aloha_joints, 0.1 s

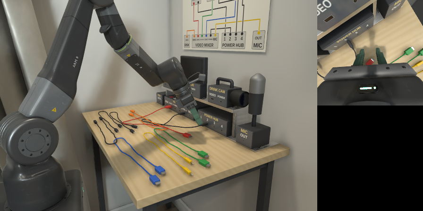R joints -26 38 93 -36 34 73, 621 132 75, 44 -15 -89, -33 -94 0, 35. Torso joints 369. Base. Camera 207 -629 375, 30 91 -27, 95 -32 -3
[-0.450, 0.662, 1.627, -0.628, 0.591, 1.274, 0.32, 0.369, 0.000, 0.000, 0.000]

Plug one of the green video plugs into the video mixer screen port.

[-0.441, 0.645, 1.652, -0.668, 0.717, 1.562, 0.32, 0.369, 0.000, 0.000, 0.000]
